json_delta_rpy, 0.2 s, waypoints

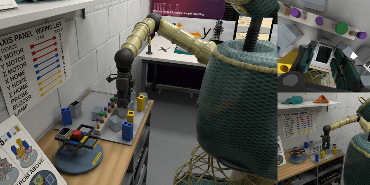R 557 16 92, 0 0 -100, 0 -100 0, 48. Camera 276 907 653, 20 -86 -48, -97 -24 3

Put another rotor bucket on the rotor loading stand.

{"arm": {"position": {"x": 0.1, "y": -0.3, "z": 0.3}, "grip": 0.26}}
